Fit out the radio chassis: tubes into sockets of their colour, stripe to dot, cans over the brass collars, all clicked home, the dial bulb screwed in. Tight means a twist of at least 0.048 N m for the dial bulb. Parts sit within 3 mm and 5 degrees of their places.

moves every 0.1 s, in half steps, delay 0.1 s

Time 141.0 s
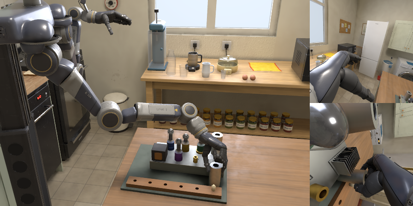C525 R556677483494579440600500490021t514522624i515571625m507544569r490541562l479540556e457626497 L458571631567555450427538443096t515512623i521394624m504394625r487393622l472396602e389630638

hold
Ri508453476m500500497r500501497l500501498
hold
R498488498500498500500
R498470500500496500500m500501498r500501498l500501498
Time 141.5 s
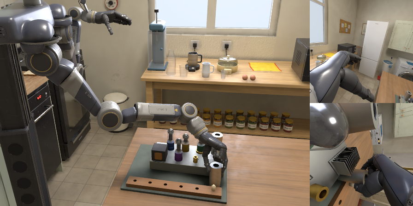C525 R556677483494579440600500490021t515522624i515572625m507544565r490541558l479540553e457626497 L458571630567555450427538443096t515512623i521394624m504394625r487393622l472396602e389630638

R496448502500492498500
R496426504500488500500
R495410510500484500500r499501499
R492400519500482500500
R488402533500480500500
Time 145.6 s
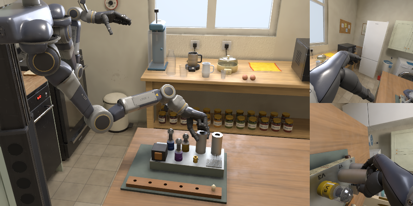C525 R548667524521580443594499533019t509524623i515573625m507545563r490543556l478541551e446633503 L457571631568555450427538443096t515512623i521394624m504394625r487393622l472396602e389630637

R494490495
hold
R494494497
hold
Rt505541481i507452477
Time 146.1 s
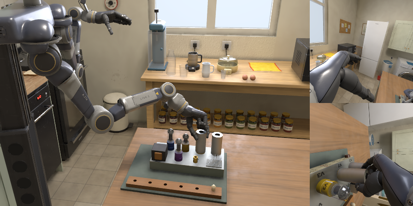C525 R547665524520580443594500533019t512525623i516573625m507545563r490543556l478541551e446633503 L458571631567555450427538443096t515512623i521394624m504394625r487393622l472396602e389630638

Rt503531489i504464487
Rt501509498i501489498
Rt501499500i499501500
Rt500498500i498502500
Rt500498500i499503500
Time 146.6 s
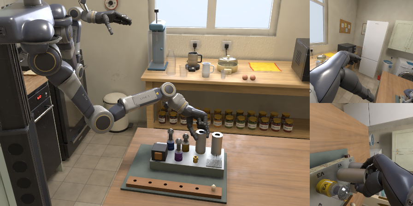C525 R547665524520580443594500533022t513522624i516575625m507545563r490543556l478541551e446633503 L458571631567555450427538443096t515512623i521394624m504394625r487393622l472396602e389630638

Rt500496500i500504500m500500501r500500501
Rt501487500i498510500m500499505r500497503l501498503
Rt502490500i499508500m500500506r500498506l501498505
Rt502494500i499502500m500500506r500499504l500499504
Rm500500506r500500503l500499502
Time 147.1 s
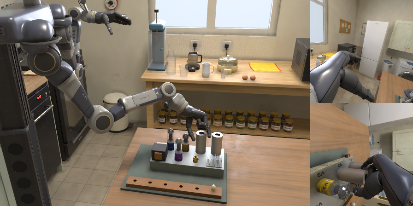C525 R547665524520580443594500533038t514511624i515585625m507544568r490540560l479539554e446633503 L458571631567555450427538443096t515512623i521394624m504394625r487393622l472396602e389630638

Rr500500502l500500502
Rt500500501m500499504
R498496498r500500502
R498480498r500500502l501500502
R498462498502502500500r500500502
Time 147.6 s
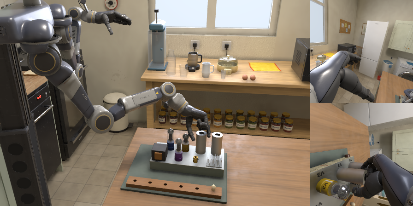C525 R547665524520580443594500533036t515511625i515582625m507543574r490540563l478539557e446633503 L458571631567555450427538443096t515512623i521394624m504394625r487393622l472396602e389630638

R500456498506508499500r500500502
R500460496512514497500r500500502l500500502
R500474496518522498500l500500501
R500484496522528498500
R499490494524530499500
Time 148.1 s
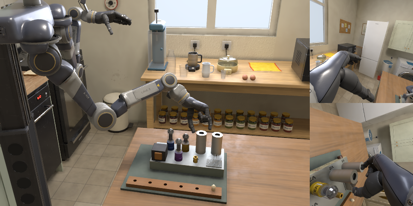C525 R547656524514585450598496520036t515511625i515582625m507543574r490540566l479539559e449631505 L458571631567555450427538443096t515512623i521394624m504394625r487393622l472396602e389630638

R499490494525530497500
R501490494525528497500
R501490494524528499500
R499492494524530499500
R498490496522530498500
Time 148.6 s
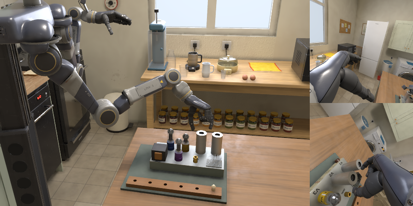C525 R547653524504595469599493490036t515511625i515582625m507543574r490540566l479539559e451629508 L458571631567555450427538443096t515512623i521394624m504394625r487393622l472396602e389630638

R499490494522528498500
R501492494524528499500
R501496494524528499500
R499502492522528498500
R499510494518524498500
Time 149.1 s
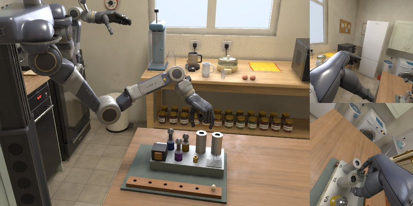C525 R547652523500600491593497462036t515511625i515582625m507543574r490540566l479539559e453627510 L458571631567555450427538443096t515512623i521394624m504394625r487393622l472396602e389630638

R498514496514518500500
R498510498
R498504498
hold
hold
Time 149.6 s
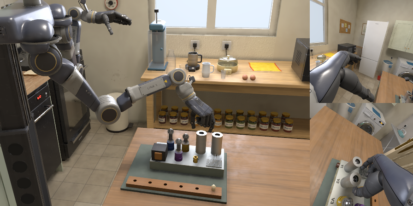C525 R548655523500600500588500452036t515511625i515582625m507543574r490540566l479539559e453627510 L458571631567555450427538443096t515512623i521394624m504394625r487393622l472396602e389630638

Rt501504500i500495500
Rt501511500i500488500
R498498498t500511500i500488500
Rt500511500i500488500
Rt500511500i500495500
Rt500506500i500495500
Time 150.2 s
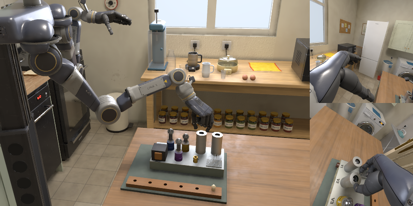C525 R548655523500600499588500452019t515522625i515570625m507543574r490540566l479539559e453627510 L458571631567555450427538443096t515512623i521394624m504394625r487393622l472396602e389630638

Rt500505500i500496500
Rt500506498i501492498
Rt502524492i504477492m500500497r500500498l500500498
Rt501509498i501492498m500500499r500500499l500500499
Rt502517494i502486495m500500497r500500497l500500498
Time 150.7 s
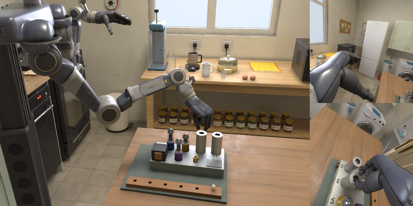C525 R548655523500600499588500452000t516536623i517557623m507543574r490540566l479539559e453627510 L458571631567555450427538443096t515512623i521394624m504394625r487393622l472396602e389630638

Rt499490503i497511504m499500502r500500501l501500501
Ri498510503
hold
Rr500500501l500500501
R498502498502500500500
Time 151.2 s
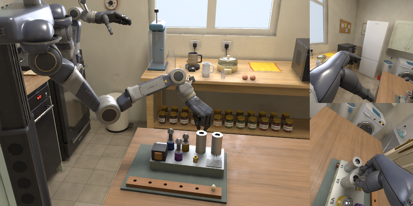C525 R548655523500600499588500452004t515533624i516561625m506543574r490540566l479539559e453627510 L458571631567555450427538443096t515512623i521394624m504394625r487393622l472396602e389630638

R496514498t500499500
R496526496502502498500
R498530498
R498532498
R496546496
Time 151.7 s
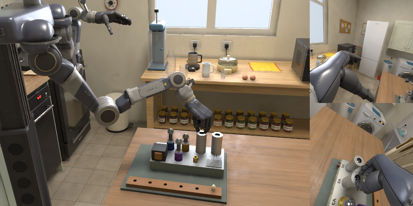C525 R548658523501600501588499452007t514530624i516561625m506543575r490540566l479539560e452628510 L457571631568555450427538443096t515512623i521394624m504394625r487393622l472396602e389630638

R497556494
R497556494i500502501
Rt502502500i500499500
Rt502509498i501492498m500500498r500500498l500500498
Rt503516496i502485495m500500497r500500497
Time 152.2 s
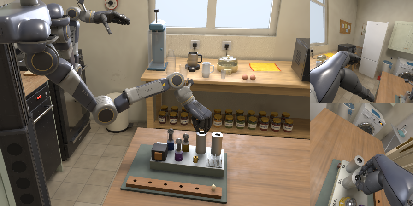C525 R548658524503600502588498452007t513530624i515561625m506543575r490540566l479539560e452627510 L456571631568554450427538443096t515512623i521394624m504394625r487393622l472396602e389630637

R496550496t504519495i503484494r500500498l501500498
R497524494t503511497i501494497
R504496484t503497501i498513503m500500501r500500502l501500501
R510480465498496500500t501488502i497521505m500500502l500500502
R508470445498490498500r500500502
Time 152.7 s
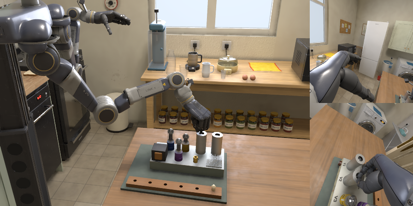C525 R547658524500600501588501452000t514537622i517552621m506544572r490540564l479539558e452628510 L457571631568554450427538443096t515512623i521394624m504394625r487393622l472396602e389630638

R501476420500486498500t500491502
R499484401500482498500m500500501
R504494394500480500500
R510504392500480500500
R512514393500480500500
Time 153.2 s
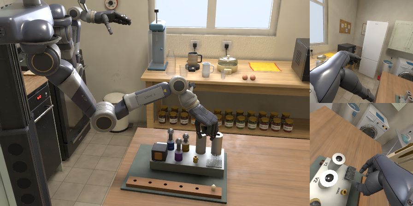C525 R549654501500600501594500465017t515524625i515569625m506544574r490540566l479539559e451630501 L457571631568554450427538443096t515512623i521394624m504394625r487393622l472396602e389630638

R511526397500480500500
R506546408500480498500
R503564422500482498500
R500580446500482498500
R501586468500482498500
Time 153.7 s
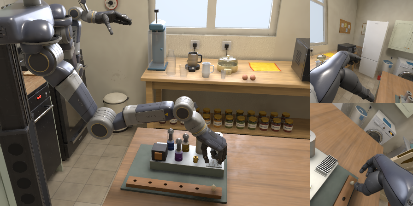C525 R552664475500600501599500483017t515524625i515569625m506544575r490540566l479539559e451631491 L458571630567555450427538443096t515512623i521394624m504394625r487393622l472396602e389630638

R500572486498488500500
R498548496498494500500
R498524500500496500500
hold
R498498500500500498500
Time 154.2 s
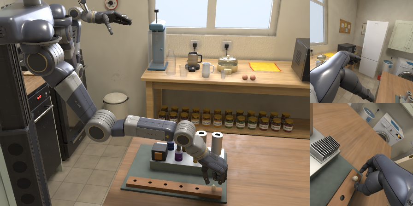C525 R552681470500600501600500494017t515524625i515569625m506544575r490540566l479539559e451631488 L458571630567555450427538443096t515512623i521394624m504394625r487393622l472396602e389630638

hold
hold
R498514500t500507500i500496500
R500528500
R500528500498500500500t500507500i500495500
